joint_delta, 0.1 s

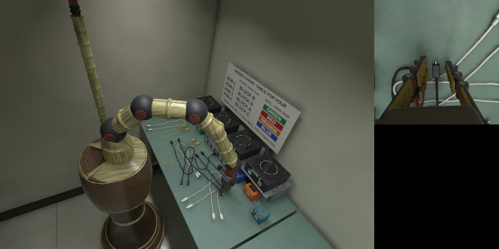R joints 22 45 32 71 0 31 45, 623 -237 37, -1 0 -100, -92 -40 1, 34. Torso joints 377. Base. Camera 124 -779 1164, 27 71 -65, 95 -30 7

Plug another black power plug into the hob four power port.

R499511504494498487503496 B500500500
